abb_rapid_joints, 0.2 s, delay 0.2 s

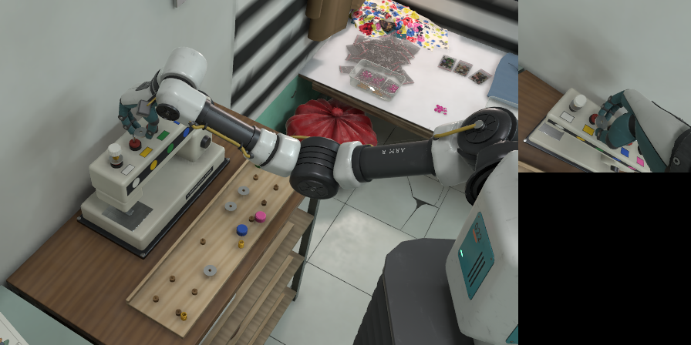R joints 48 19 72 1 -85 20, 622 -430 278, -1 1 -100, 87 -50 -1, 21, tips 15 29 124, 24 66 125, 6 64 125, -10 43 56, -22 41 51. Torso joints 390. Base. Camera 439 495 1207, -5 -66 -75, -100 0 7
MoveAbsJ [47.8,19.2,71.9,1.5,-85.5,20.2], vmax, fine, tool0;
g_MoveTo 20.9;
Set_thumb [14.6,29.2,124.1];
Set_index [23.9,65.8,124.7];
Set_middle [6.4,64.4,124.8];
Set_ring [-9.9,42.9,56.1];
Set_little [-21.7,41.4,51.4];
Set_torso [389.6];
Set_base [0.0,0.0,0.0];

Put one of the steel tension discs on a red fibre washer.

MoveAbsJ [51.1,18.8,63.7,0.0,-80.0,19.4], vmax, fine, tool0;
g_MoveTo 5.8;
Set_thumb [15.0,37.9,122.1];
Set_index [23.3,62.1,123.7];
Set_middle [6.3,59.7,123.2];
Set_ring [-10.0,43.1,55.7];
Set_little [-21.1,41.6,52.0];
Set_base [-0.1,-0.2,0.0];
